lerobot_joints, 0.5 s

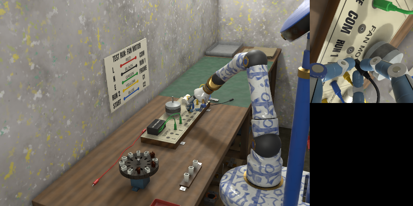R joints 62 24 15 103 47 35 -83, 517 -335 86, 66 2 -75, 75 -3 66, 12, tips 0 -20 146, 11 0 143, -11 0 143. Torso joints 404. Base. Camera -85 1209 866, 42 -81 -41, -90 -44 -6
{"j1.pos": 61.7, "j2.pos": 24.0, "j3.pos": 15.3, "j4.pos": 103.3, "j5.pos": 47.3, "j6.pos": 34.7, "j7.pos": -83.2, "grip.pos": 9, "thumb_x.pos": 0.0, "thumb_y.pos": -20.2, "thumb_z.pos": 146.5, "index_x.pos": 10.9, "index_y.pos": 0.2, "index_z.pos": 143.1, "middle_x.pos": -11.3, "middle_y.pos": -0.1, "middle_z.pos": 143.4, "t1.pos": 404.1, "forward.pos": 0.0, "left.pos": 0.0, "turn_left.pos": 0.0}

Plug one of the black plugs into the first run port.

{"j1.pos": 60.9, "j2.pos": 25.0, "j3.pos": 15.6, "j4.pos": 103.8, "j5.pos": 47.6, "j6.pos": 33.4, "j7.pos": -83.1, "grip.pos": 0, "thumb_x.pos": 0.0, "thumb_y.pos": -20.7, "thumb_z.pos": 146.2, "index_x.pos": -7.7, "index_y.pos": -1.6, "index_z.pos": 133.3, "middle_x.pos": 7.4, "middle_y.pos": -1.9, "middle_z.pos": 133.8, "t1.pos": 404.1, "forward.pos": 0.0, "left.pos": 0.0, "turn_left.pos": 0.0}
